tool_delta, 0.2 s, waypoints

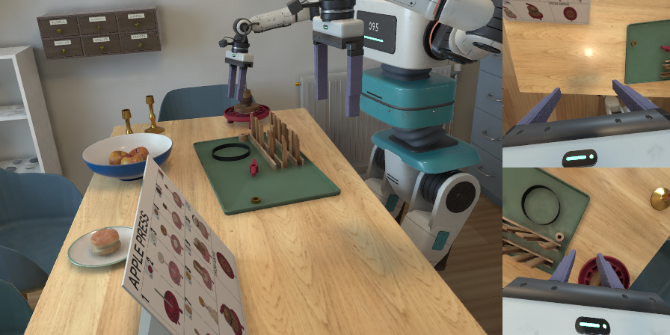R -93 487 1827, -17 98 -11, -55 0 84, 52. L 158 284 971, 0 100 0, -30 0 95, 128. Base. Camera 640, -3 40 92, 100 6 0

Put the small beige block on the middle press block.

R519423575489500551500 L500500500 B500500500
